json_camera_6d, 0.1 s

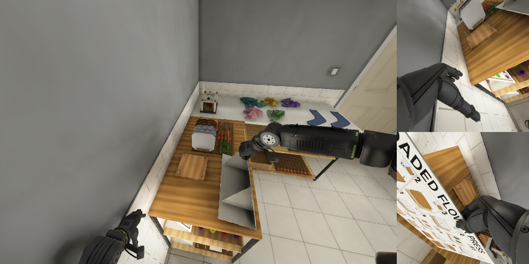R 237 121 635, 36 51 78, -93 14 34, 0, tips 13 34 104, 19 44 105, 6 44 106, -9 36 47, -18 35 43. L -225 375 507, 0 78 63, 6 63 -77, 81, tips 13 10 103, 18 -89 104, 3 -90 105, -11 -90 102, -24 -88 86. Base. Head -4 39. Camera 1593, 0 -77 -63
{"right": {"position": [0.237, 0.121, 0.635], "rotation": [-0.063, 0.852, -0.520, -0.931, 0.137, 0.338], "gripper": 0.000, "thumb": [0.013, 0.034, 0.104], "index": [0.019, 0.044, 0.105], "middle": [0.006, 0.044, 0.106], "ring": [-0.009, 0.036, 0.047], "little": [-0.018, 0.035, 0.043]}, "left": {"position": [-0.225, 0.375, 0.507], "rotation": [0.998, -0.039, 0.047, 0.061, 0.630, -0.774], "gripper": 0.081, "thumb": [0.013, 0.010, 0.103], "index": [0.018, -0.089, 0.104], "middle": [0.003, -0.090, 0.105], "ring": [-0.011, -0.090, 0.102], "little": [-0.024, -0.088, 0.086]}, "base": [0.000, 0.000, 0.000], "head": [-0.062, 0.683]}

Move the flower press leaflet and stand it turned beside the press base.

{"right": {"position": [0.253, 0.118, 0.629], "rotation": [-0.084, 0.852, -0.517, -0.949, 0.090, 0.302], "gripper": 0.000, "thumb": [0.018, 0.066, 0.087], "index": [0.016, 0.029, 0.098], "middle": [0.004, 0.028, 0.096], "ring": [-0.009, 0.036, 0.047], "little": [-0.018, 0.035, 0.043]}, "left": {"position": [-0.225, 0.374, 0.507], "rotation": [0.998, -0.039, 0.047, 0.061, 0.631, -0.774], "gripper": 0.081, "thumb": [0.013, 0.010, 0.103], "index": [0.018, -0.089, 0.104], "middle": [0.003, -0.090, 0.105], "ring": [-0.011, -0.090, 0.102], "little": [-0.024, -0.088, 0.086]}, "base": [0.000, 0.000, 0.000], "head": [-0.062, 0.683]}
